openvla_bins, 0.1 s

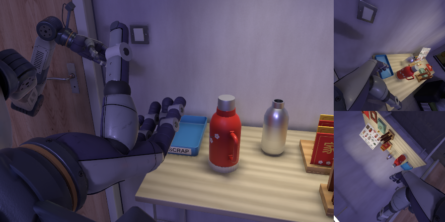R -17 -36 298, 20 -85 49, 44 53 73, 96, tips 15 -12 123, 21 106 124, 4 106 125, -13 107 122, -28 104 102. L -204 -182 1004, 70 61 -36, -50 6 -86, 96, tips 15 12 123, 21 -106 124, 4 -106 125, -13 -107 122, -28 -104 102. Base. Camera 1430, -5 -90 -43

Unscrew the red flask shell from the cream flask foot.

132 129 137 143 119 143 255 128 128 128 128 128 128 128 128 128 128 128 128 128 128 128 128 128 128 128 128 128 255 128 128 128 128 128 128 128 128 128 128 128 128 128 128 128 128 128 128
